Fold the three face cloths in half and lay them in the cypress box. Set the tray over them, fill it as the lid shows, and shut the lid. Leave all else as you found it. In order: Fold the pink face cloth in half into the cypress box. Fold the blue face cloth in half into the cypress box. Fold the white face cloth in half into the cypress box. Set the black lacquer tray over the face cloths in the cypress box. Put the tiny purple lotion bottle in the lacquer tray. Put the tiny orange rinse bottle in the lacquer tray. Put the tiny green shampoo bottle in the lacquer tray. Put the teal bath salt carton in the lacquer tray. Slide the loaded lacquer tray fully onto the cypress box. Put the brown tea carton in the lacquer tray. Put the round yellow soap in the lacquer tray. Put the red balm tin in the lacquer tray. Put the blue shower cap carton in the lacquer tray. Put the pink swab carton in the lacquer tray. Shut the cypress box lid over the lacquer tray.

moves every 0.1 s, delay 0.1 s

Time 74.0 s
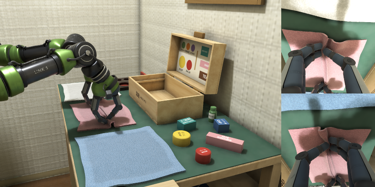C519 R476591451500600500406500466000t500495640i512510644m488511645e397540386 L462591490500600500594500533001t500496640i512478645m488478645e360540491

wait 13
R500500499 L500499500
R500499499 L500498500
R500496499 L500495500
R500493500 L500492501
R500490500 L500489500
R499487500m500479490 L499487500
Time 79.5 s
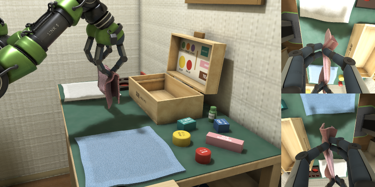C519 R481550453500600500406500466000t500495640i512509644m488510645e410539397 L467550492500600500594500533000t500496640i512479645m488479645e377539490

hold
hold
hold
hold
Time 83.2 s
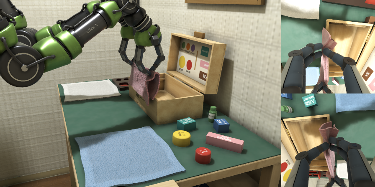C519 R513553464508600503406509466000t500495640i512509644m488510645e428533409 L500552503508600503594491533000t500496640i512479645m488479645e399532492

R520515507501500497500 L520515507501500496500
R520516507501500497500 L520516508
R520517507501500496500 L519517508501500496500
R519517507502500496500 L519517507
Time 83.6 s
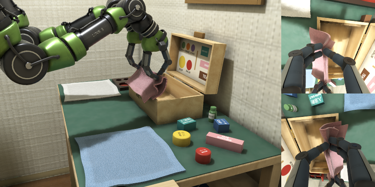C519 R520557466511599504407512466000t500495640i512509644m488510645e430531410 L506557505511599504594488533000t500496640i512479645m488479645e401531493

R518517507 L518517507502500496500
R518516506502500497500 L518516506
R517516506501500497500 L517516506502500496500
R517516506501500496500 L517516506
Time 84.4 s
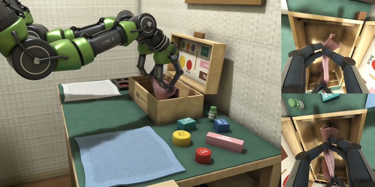C519 R531568470517598506408518466000t500495640i512509644m488510645e435529412 L518568509517598506593482533000t500496640i512479645m488479645e406529494

R513515505501500497500 L513515505501501497500
R511515504501500497500 L511515504501500497500
R510514503 L510515504501500497500
R509514503501500497500 L509514504
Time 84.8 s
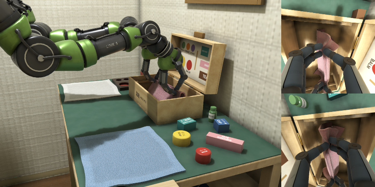C519 R536573472520598507408521467000t500495640i512509644m488510645e437528413 L522573511520598507592479532000t500496640i512479645m488479645e408528494

R508513503 L508513503501500498500
R507513502501501498500 L507513503501500498500
R506513502501500498500 L506513502501500498500
R506512502501500498500 L505512502500500498500
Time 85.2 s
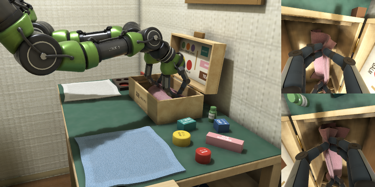C519 R539578473522597508408523467000t500494641i512509644m488510645e438526414 L525578512522597508592477532000t500496641i512479645m488479645e410526495

R505511502 L505510502500500498500
R504509501 L504509502
R503508501 L503508501
R502507500500500499500 L503507501501500499500
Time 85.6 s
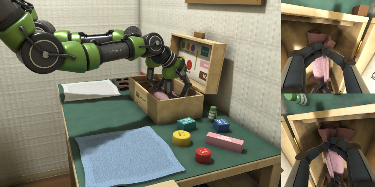C519 R540581474523597508409524467000t500494641i512509644m488510645e439526415 L527581513523597508591475532000t500496641i512479645m488479645e411526495

R502505500 L502506501
R501503500
R500501500501500499500 L500501500500500499500
hold
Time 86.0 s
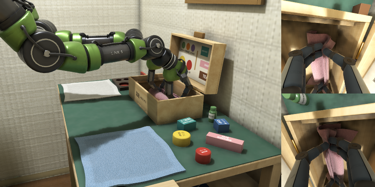C519 R541583474524597508409525467000t500494641i512509644m488510645e440525415 L528582513524597509591475532000t500496641i512479645m488479645e412525495

hold
hold
R499497499 L498497500
R498494499 L498494500
R498490499499500501500 L497490499500500501500
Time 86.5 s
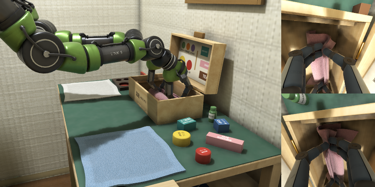C519 R541583474524597509409526467000t500494641i512509644m488510645e440526415 L528582513524597509591474532000t500496641i512479645m488479645e412525495

R497487499 L497487499
R496484499 L497484499500500501500
R495482499499500501500 L496483499499500502500
R495480498499500502500 L496480498499500502500
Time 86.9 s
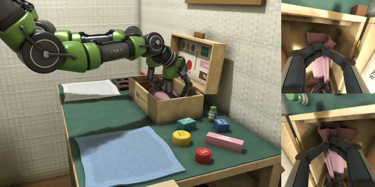C519 R540579474523597508409525467000t500494641i512509644m488510645e439526414 L527579513523597508591475532000t500496641i512479645m488479645e412526495

R494478498 L494478498499500503500
R493476497499500503500 L494476498
R492475497499500503500 L492475498499500503500
R491474496499500503500 L491474497499500503500
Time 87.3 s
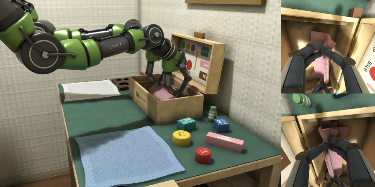C519 R539573473521598507408522467000t500494641i512509644m488510645e439526414 L526572512521598508592478532000t500496640i512479645m488479645e412526495

R490473496499500503500 L490472497499500503500
R489472496499500503500 L490471496499500503500
R488472496499500504500 L489471496499500503500
R487470495498500504500 L487470495498500504500
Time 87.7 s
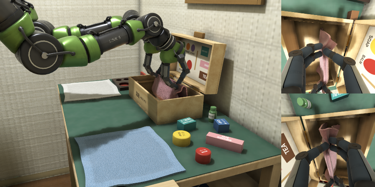C519 R536566472518598507408519467000t500495641i512509644m488510645e439526414 L524565511518598507593481533000t500496640i512479645m488479645e411526495

R485469494498500504500 L485469495499500504500
R484467494498500504500 L484468494499500504500
R482467493499500504500 L482467494499500504500
R481468493499500504500 L480468493498500504500
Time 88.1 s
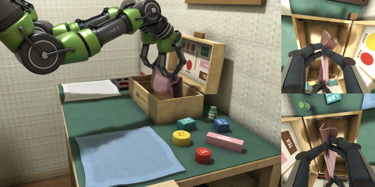C519 R532557471514599505407515466000t500495640i512509644m488510645e439526414 L520556510514599505593485533000t500496640i512479645m488479645e411526494

R479470492499500504500 L479470493498500504500
R478474492498500504500 L478474492498500504500
R477478492498500504500 L477479492499500505500
R476484491498500504500 L476484492499500505500
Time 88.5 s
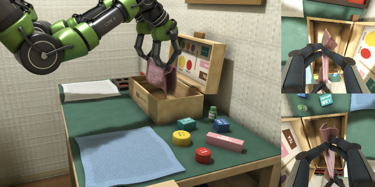C519 R526548468510599504406511466000t500495640i512509644m488510645e438526414 L514547508510599503594489533000t500496640i512479645m488479645e411526494

R475488491498500504500 L475488491499500505500
R473492490498500505500 L473492490498500504500
R472494490498500505500 L471494490498500504500
R472495490498500505500 L471496490498500504500
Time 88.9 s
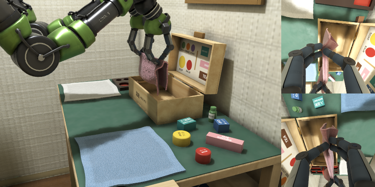C519 R519543466506600502406506466000t500495640i512509644m488510645e436528414 L506543505506600502594494533000t500496640i512479645m488479645e409527493

R473497490 L473497491499500504500
R476500491499500503500 L476500492499500504500
R479502492 L479502493
R482506493 L482506494
